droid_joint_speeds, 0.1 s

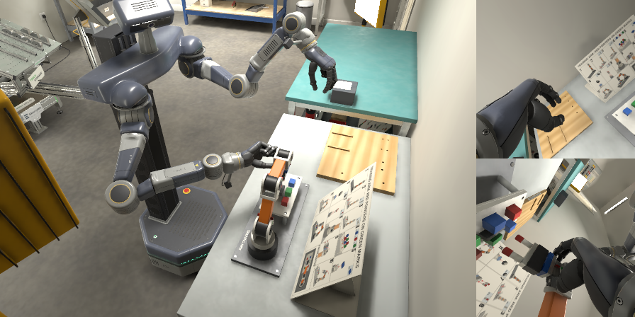R joints 65 65 -98 106 -20 -3 -7, 592 -132 230, 100 4 0, -4 100 -2, 35, tips 14 23 125, 24 75 125, 7 71 125, -10 43 56, -22 42 51. L joints -19 92 23 55 -19 -101 -12, 662 97 408, 9 -8 -99, -97 21 -11, 23, tips 15 -28 125, 24 -66 126, 7 -66 126, -10 -40 66, -21 -39 59. Torso joints 504. Base. Camera 776 -921 972, -30 68 -67, 93 37 -3

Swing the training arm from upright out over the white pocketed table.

[0.00, -0.01, -0.01, 0.02, -0.01, -0.02, 0.00, 0.58, -0.002, -0.017, -0.003, 0.001, 0.019, 0.000, 0.000, 0.018, 0.000, 0.000, 0.000, 0.000, 0.000, 0.000, 0.000, 0.00, 0.00, 0.00, 0.00, 0.00, 0.00, 0.00, 0.75, 0.000, 0.000, 0.000, 0.000, 0.000, 0.000, 0.000, 0.000, 0.000, 0.000, 0.000, 0.000, 0.000, 0.000, 0.000, 0.000, 0.000, 0.000, 0.00]
